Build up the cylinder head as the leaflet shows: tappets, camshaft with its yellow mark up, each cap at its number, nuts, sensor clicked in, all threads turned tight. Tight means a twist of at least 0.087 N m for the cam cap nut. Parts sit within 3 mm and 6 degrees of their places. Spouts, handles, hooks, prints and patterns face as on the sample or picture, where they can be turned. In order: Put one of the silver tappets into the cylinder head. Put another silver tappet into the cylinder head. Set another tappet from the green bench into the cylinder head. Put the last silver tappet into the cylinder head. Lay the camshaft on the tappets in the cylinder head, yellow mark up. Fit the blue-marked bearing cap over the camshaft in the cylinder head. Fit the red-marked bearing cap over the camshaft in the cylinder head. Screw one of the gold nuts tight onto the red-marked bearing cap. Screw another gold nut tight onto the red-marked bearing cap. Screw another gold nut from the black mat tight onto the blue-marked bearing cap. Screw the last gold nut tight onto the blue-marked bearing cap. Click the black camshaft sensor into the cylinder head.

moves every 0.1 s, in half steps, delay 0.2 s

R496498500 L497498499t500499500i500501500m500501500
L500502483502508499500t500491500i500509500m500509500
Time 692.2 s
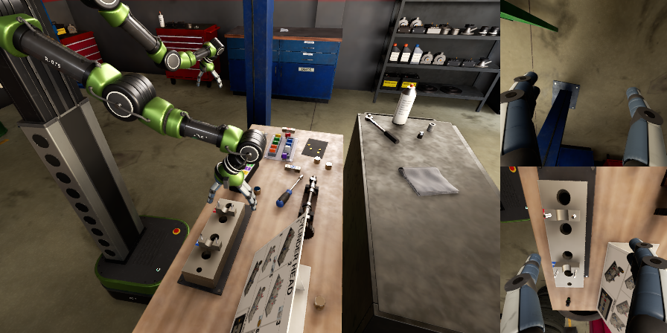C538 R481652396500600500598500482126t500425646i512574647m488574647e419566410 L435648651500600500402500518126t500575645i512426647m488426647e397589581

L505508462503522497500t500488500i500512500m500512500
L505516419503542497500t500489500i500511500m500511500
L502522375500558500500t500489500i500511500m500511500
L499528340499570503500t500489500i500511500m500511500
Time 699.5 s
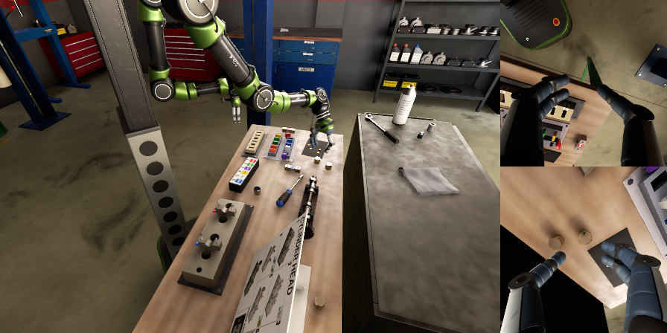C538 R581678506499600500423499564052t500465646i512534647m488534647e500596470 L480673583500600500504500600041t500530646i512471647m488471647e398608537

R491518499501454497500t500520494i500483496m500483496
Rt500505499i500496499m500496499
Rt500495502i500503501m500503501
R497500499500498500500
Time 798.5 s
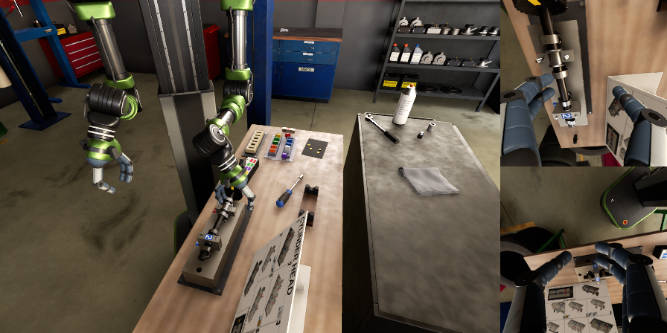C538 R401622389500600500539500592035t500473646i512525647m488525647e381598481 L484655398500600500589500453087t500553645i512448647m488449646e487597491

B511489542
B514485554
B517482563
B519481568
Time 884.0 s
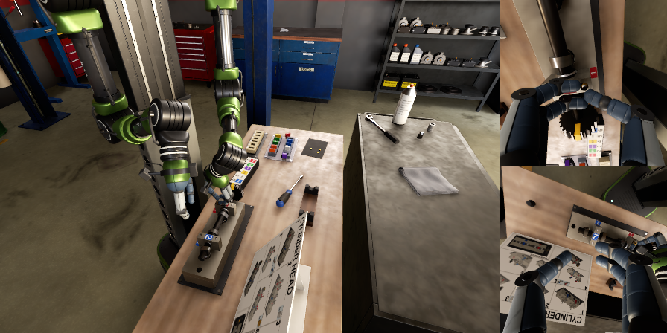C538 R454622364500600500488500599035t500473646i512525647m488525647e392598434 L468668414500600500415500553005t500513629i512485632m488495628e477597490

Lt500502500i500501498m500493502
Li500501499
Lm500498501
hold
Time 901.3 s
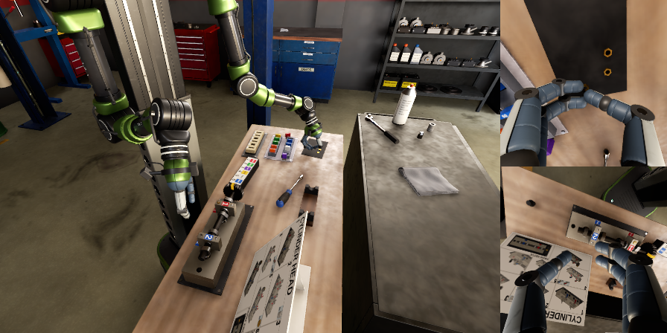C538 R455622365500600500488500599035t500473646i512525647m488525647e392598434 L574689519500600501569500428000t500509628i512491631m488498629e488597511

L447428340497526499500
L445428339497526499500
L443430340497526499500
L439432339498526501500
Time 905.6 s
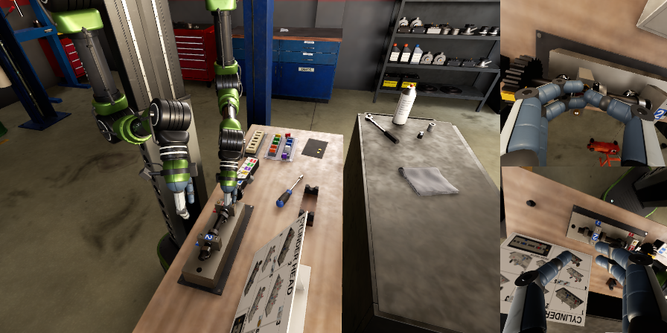C538 R454622364500600500488500599035t500473646i512525647m488525647e392598434 L478669410497600495487495401000t500509628i512491631m488498629e475598514

L499500503500506500500t500488492i500514492m500507496
L501500502502528499500t500483487i500518488m500511493
L501500504507554497500t500482486m500510493
L502502506516590492500i500519487
L504500505522618485500
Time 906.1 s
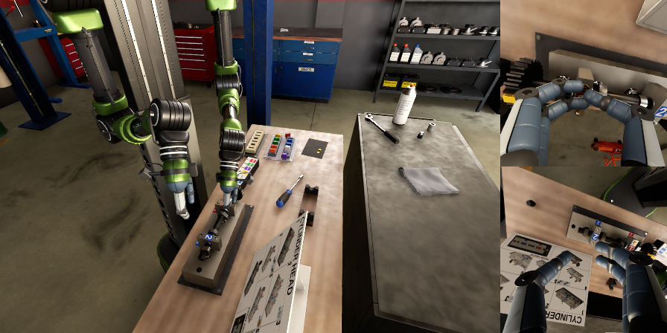C538 R454622364500600500488500599035t500473646i512525647m488525647e392598434 L478669410498600497476497403000t500509628i512491631m488502627e475598513

L504500505525638475500
L506500504523648472500
L506500504516650470500
L508500503509652473500
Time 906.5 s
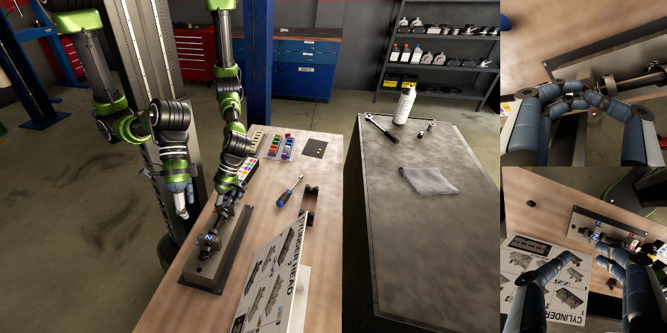C538 R454622364500600500488500599035t500473646i512525647m488525647e392598434 L478669411511599508421514440000t500508627i512490632m488503626e476598502

L510500503504652481500t500483488i500520485
L511500500501652491500
L512500498501650497500
L511500496502650499500
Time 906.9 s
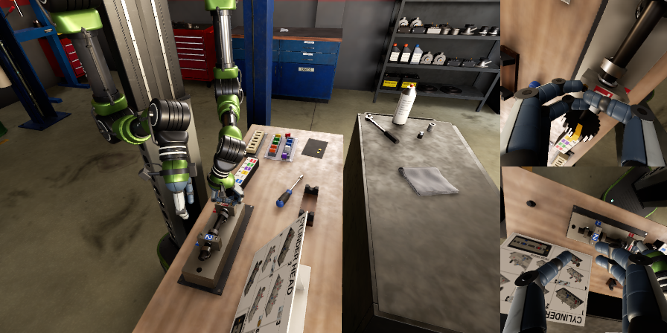C538 R454622364500600500488500599035t500473646i512525647m488525647e392598434 L480669411526596495405526517000t500508627i512490632m488503626e476597496

L510500494502650499500t500484489i500521484
L508500493502650499500
L505500492502650499500
L505500490502650499500
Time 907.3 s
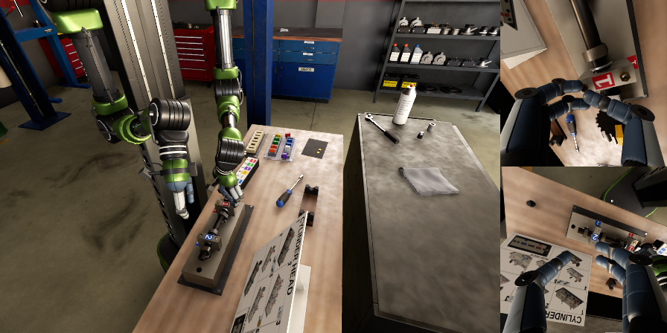C538 R454622365500600500488500599035t500473646i512525647m488525647e392598434 L481669410512596476456527586000t500508627i512490632m488503626e476597493

L502500489502650499500
L498500490502650499500
L496500489501650497500
L494500490501652497500
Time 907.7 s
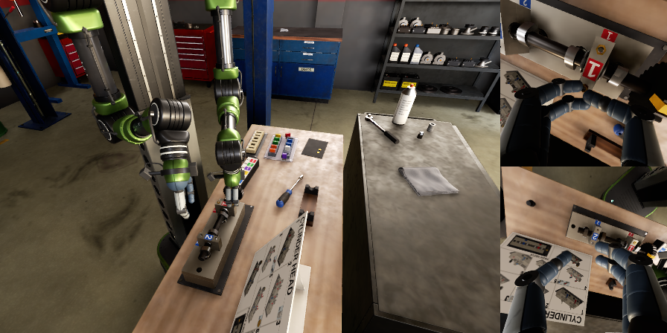C538 R455622365500600500488500599035t500473646i512525647m488525647e392598434 L481669409493596474523527594000t500508627i512491632m488503626e476597492

L493500492499652498500t500484490
L491500493499652498500
L490500495499652496500
L489500498499652496500
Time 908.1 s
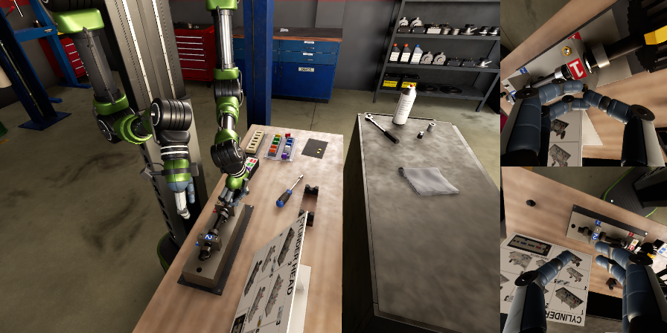C538 R455622365500600500488500599035t500473646i512525647m488525647e392598434 L480669408476596488584527547000t500508627i512491632m488503626e476597492

L487500501497652497500t500485491i500522483
L488500502497650499500
L489500504497650499500
L490500506497646499500
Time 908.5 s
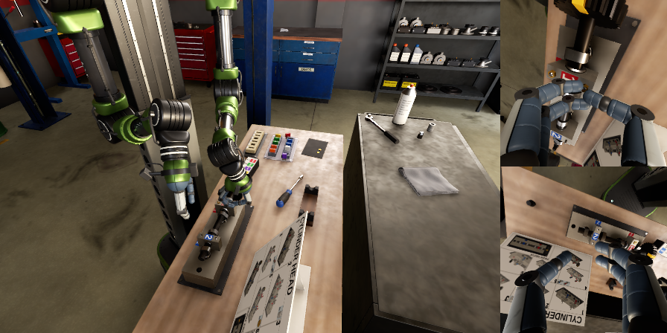C538 R455622364500600500488500599035t500473646i512525647m488525647e392598434 L479669408474596509592527470000t500508627i512491632m488503626e476597494

L492500507497628499500
L494500507497600499500
L496500506497564499500
hold
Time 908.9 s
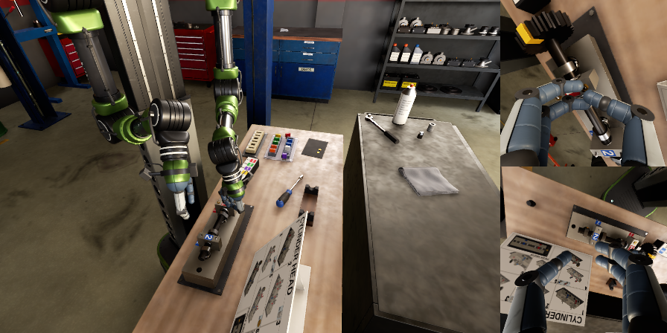C538 R454622364500600500488500599035t500473646i512525647m488525647e391598434 L478669409487596523550527417000t500508627i512491632m488503626e476597496

Li500522481
hold
hold
hold
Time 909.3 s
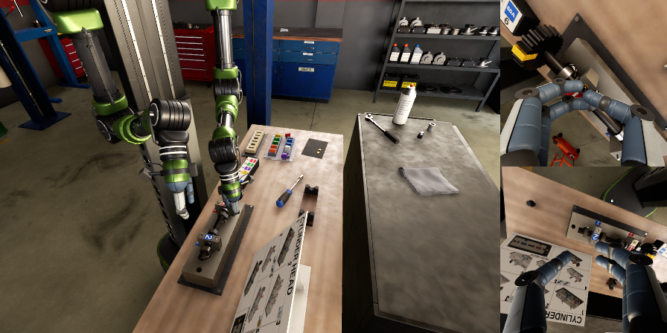C538 R454622364500600500488500599035t500473646i512525647m488525647e391598434 L478669409490597524537526411000t500508627i512491632m488503626e476598497

Lt500488494i500517488m500505496
L498498505t500496498i500507496m500502499
L498494505t500501500i500499500m500499500
L498492505500496500500t500502500i500498500m500498500
L501488502500472500500t500503500i500496500m500497500
L503488497500444500500t500507500i500493499m500487501
L505490496500408500500t500505501i500495499m500486503
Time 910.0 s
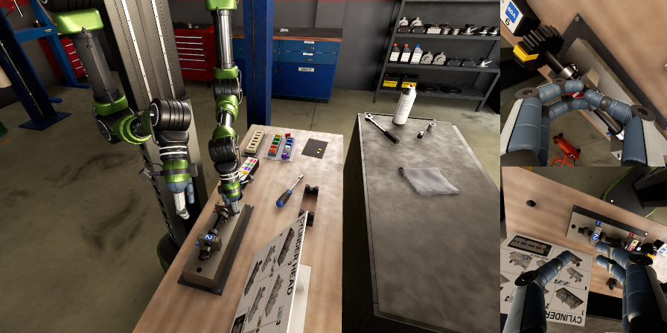C538 R454622364500600500488500599035t500473646i512525647m488525647e392598434 L478668409490597524538526411000t500510628i512490632m488501627e476598497

L505494496500380500500i500497499m500488503
L507496497499362498500m500493502
L507498497499354498500t500501501m500496501
L508498499499352498500
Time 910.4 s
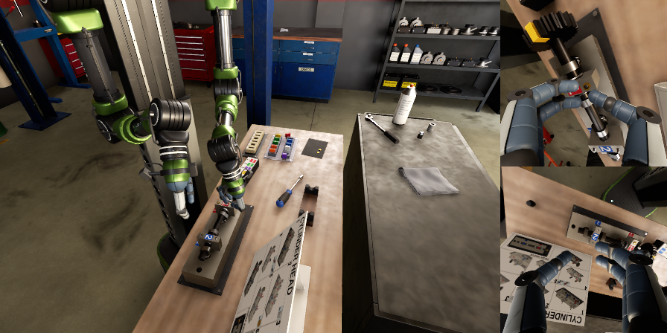C538 R454622364500600500488500599035t500473646i512525647m488525647e392598434 L478667409479596517576527440012t500515629i512485631m488488629e476597495

L509500501499350498500
L510500503499350498500
L508498503501350497500
L508498505501350497500
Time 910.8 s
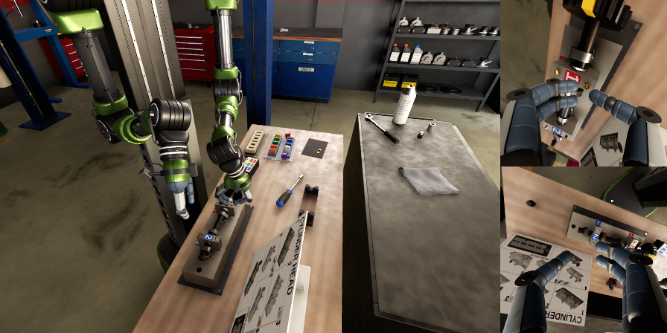C538 R454622364500600500488500599035t500473646i512525647m488525647e392598434 L479667408473596496595527514014t500516629i512485631m488485630e476597493

L507498506502352499500
L505500509502352499500
L504500509502352499500
L502498512502350499500
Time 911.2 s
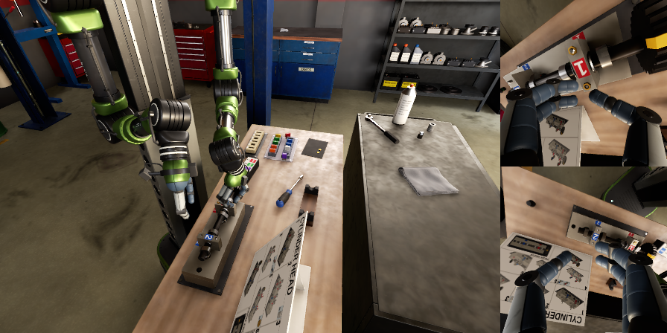C538 R454622364500600500488500599035t500473646i512525647m488525647e392598434 L480667408485596478555527579014t500516629i512485631m488485630e476597492

L501498513502350499500
L499498513502350499500
L496500512500350500500
L495500510501350502500
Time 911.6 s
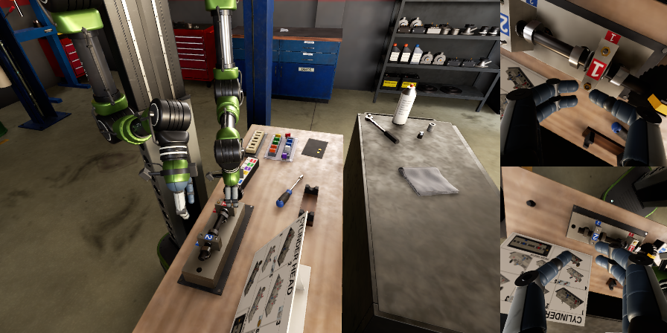C538 R454622364500600500488500599035t500473646i512525647m488525647e392598434 L481667409505596474480527594014t500516629i512485631m488485630e476597492

L493498509501350502500
L492498507501350502500
L491498505501350502500
L491500504501350508500
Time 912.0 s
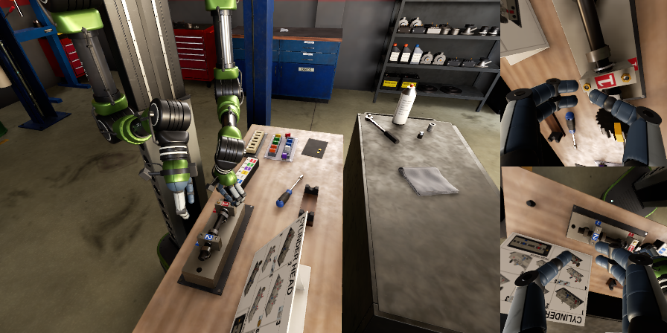C538 R454622364500600500488500599035t500473646i512525647m488525647e392598434 L480667410523596486418527550014t500516629i512485631m488485630e476597495

L490498502497350514500
L492498501491350523500
L492498501485350527500
L494500500477350528500
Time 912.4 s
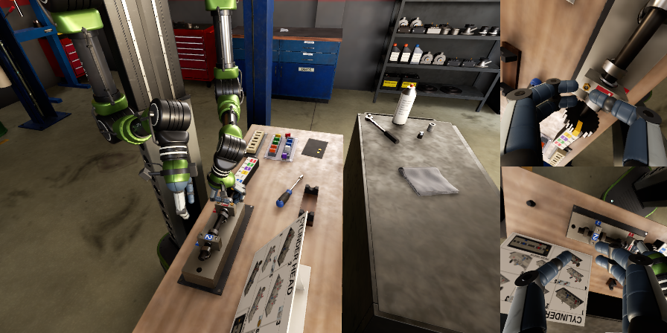C538 R454622364500600500488500599035t500473646i512525647m488525647e392598434 L479667410522597506406523473014t500516629i512485631m488485630e476598498

L494500500473354523500
L495502498476374516500
L495504498482400509500
L497508497489436504500
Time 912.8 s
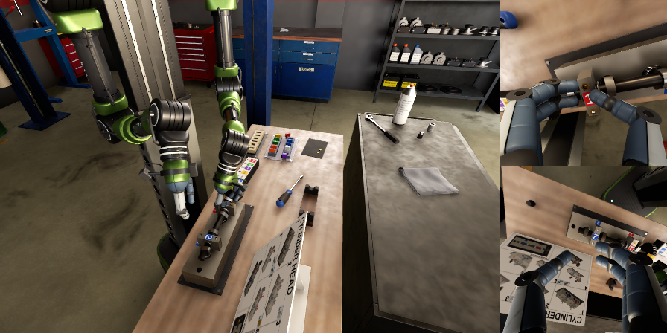C538 R454622364500600500488500599035t500473646i512525647m488525647e392598434 L478667410502600504462505408014t500516629i512485631m488485630e475598509

L497510497
hold
L498506501
hold
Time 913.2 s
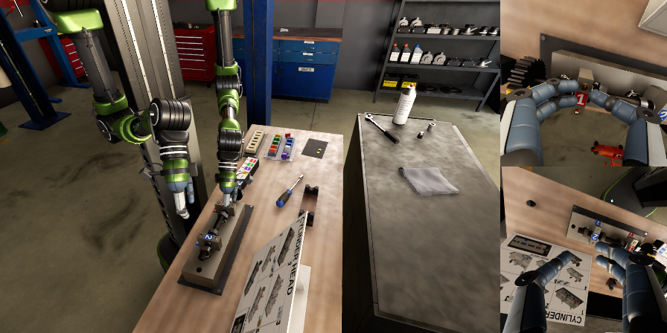C538 R454622364500600500488500599035t500473646i512525647m488525647e392598434 L478668409500600500488500401014t500516629i512485631m488485630e475598512

hold
hold
Lt500496500i500505499m500504500
L499500503500502500500t500495500i500506499
